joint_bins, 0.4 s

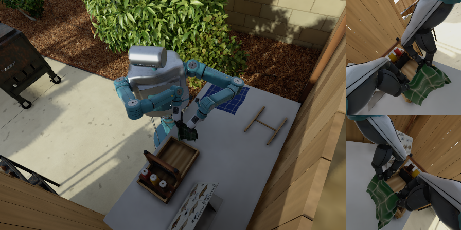R joints 113 -10 -95 109 76 -106 148, 364 80 204, 6 11 -99, 87 -49 0, 0, tips 14 37 125, 25 49 125, 9 53 124. L joints 75 54 -58 122 89 -70 5, 425 138 204, -10 -6 -99, -50 87 -1, 0, tips 13 -40 123, 22 -50 125, 4 -52 123. Torso joints 280. Base. Camera 1103 51 1330, -59 -1 -81, 19 97 -15

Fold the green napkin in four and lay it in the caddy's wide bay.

95 103 111 116 102 124 141 0 128 128 128 128 128 128 128 128 128 93 157 122 146 113 159 114 0 128 128 128 128 128 128 128 128 128 129 128 128 128
